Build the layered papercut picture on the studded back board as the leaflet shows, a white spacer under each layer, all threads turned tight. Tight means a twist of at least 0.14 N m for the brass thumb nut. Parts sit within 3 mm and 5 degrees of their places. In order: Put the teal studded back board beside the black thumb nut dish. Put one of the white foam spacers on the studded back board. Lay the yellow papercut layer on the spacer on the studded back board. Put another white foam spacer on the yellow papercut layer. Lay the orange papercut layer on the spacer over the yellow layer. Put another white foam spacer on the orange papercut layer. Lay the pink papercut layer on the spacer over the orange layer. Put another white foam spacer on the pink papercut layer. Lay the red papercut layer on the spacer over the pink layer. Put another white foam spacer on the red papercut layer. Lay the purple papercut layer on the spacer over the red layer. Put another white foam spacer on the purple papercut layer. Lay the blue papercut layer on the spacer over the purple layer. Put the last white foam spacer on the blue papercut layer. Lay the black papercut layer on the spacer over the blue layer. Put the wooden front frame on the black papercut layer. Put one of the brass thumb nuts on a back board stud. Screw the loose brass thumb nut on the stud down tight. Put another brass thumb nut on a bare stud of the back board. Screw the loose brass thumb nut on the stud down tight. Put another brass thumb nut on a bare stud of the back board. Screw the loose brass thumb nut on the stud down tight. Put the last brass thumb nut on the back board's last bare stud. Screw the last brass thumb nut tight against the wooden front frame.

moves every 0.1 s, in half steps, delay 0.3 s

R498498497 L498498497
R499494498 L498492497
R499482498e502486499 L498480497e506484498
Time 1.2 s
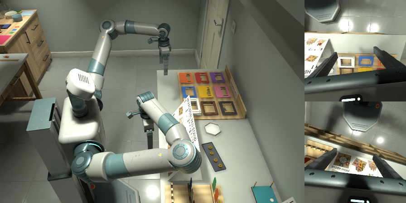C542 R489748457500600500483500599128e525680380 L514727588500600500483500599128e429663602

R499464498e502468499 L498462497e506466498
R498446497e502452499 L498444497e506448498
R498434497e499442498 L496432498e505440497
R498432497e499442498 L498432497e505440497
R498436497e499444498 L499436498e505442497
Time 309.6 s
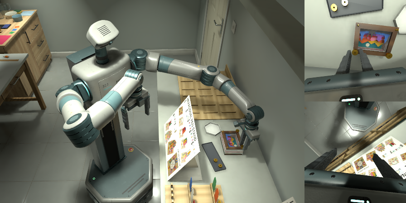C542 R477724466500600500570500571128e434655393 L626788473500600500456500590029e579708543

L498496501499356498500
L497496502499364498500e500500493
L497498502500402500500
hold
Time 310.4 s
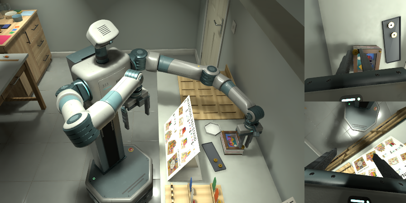C542 R477724467500600500570500571128e435655393 L626788473499600500401499485029e579709543

L496496501500500500471
hold
hold
hold
L496500501
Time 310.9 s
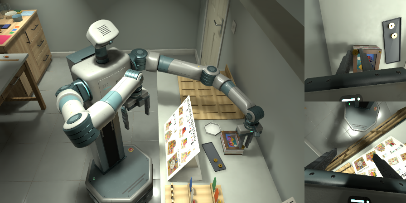C542 R477724467500600500570500571128e435655393 L626788473500600500401500485027e579709543

L496506501
L496510501500524500500
L496510501500568500500
L496510501500610500500
L496510501500636500500e497504492
L496510501500644500500e500502488
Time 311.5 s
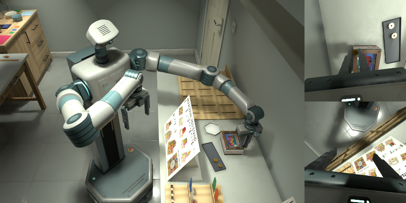C542 R476724467500600500570500571128e435655393 L626788472500600500401500487019e579709542

L496510501500646500500e500500488
L496510501500646500500
L497510502500646500500
L497510502500644500500
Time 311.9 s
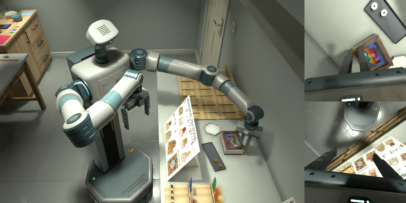C542 R476724467500600500570500571128e434655393 L626788472500600500421500561019e579708543

L495510503502644499500
L495510503502644499500e498504489
L495510503502646499500e498504489
L495510503503646501500e496502486
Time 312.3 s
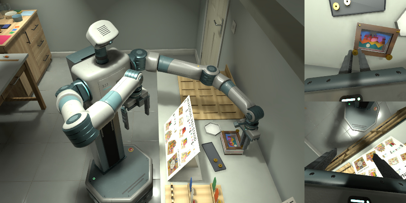C542 R476724467500600500570500571128e434655393 L626788472500600499491501600019e579709543

L495510503503646501500e496506483
L495510503503646501500e496506483
L495510503502646499500e498510489
L495510503502646499500e497508492
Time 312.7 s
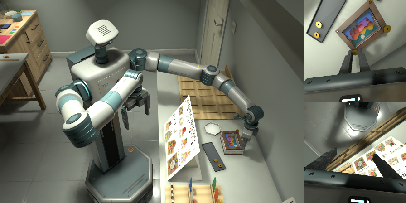C542 R476724466500600500570500571128e434655393 L626788472500600499567500574019e579708543

L495510503500646500500e497510492
L495510503500646500500e500504488
L497510502501644502500
L498510504502644499500
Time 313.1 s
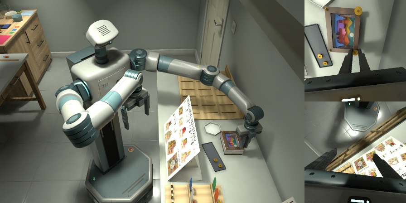C542 R476724466500600500570500571128e434655393 L626788472500600500600500500019e579708543

L498510504502644499500
L498510504502646499500
L498510504500646500500e497508492
L498510504500646500500e497506492
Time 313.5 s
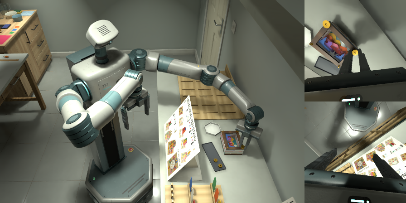C542 R476724467500600500570500571128e434655393 L626788472500600500568500427019e579708542

L497510502500646500500e497502492
L497510502500646500500e498506489
L497510502500644500500e497504492
L497510502500620500500e497500492
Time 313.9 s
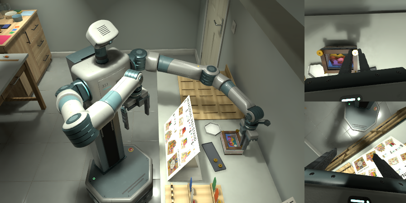C542 R476724467500600500570500571128e434655393 L626788472500600500502500400019e579708542

L497510502500576500500
hold
hold
hold
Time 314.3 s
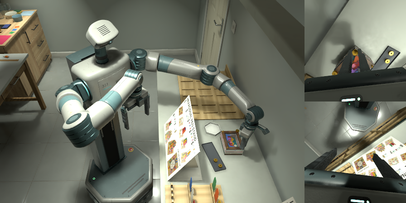C542 R476724467500600500570500571128e435655393 L626788472500600500425500434019e579707542

hold
hold
L497504502500502500510
L497498502
L498494501
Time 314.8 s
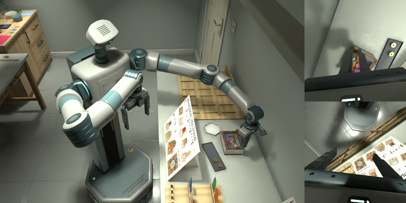C542 R476724467500600500570500571128e435655393 L626788472500600500420500441019e579707542

L498488501500492500500
L496490501500456500500
L496494501500414500500
L496498501502382499500e497502485
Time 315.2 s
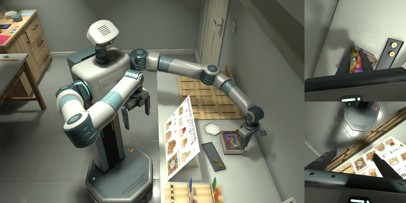C542 R477724466500600500570500571128e434655393 L626788472500600500420499441029e579707543

L498500501502368499500
L498498501502364499500
L497496499500364500500
L496496501500364500500e496500491
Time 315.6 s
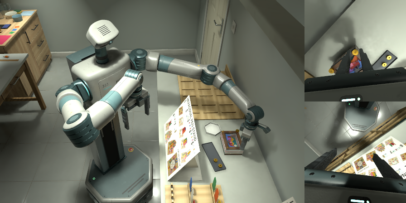C542 R477724467500600500570500571128e435655393 L626788473499600500455500411029e579707543

L496498501500364500500
L497498502500364500500
L496498501500364500500
L497498502500364500500e500500488
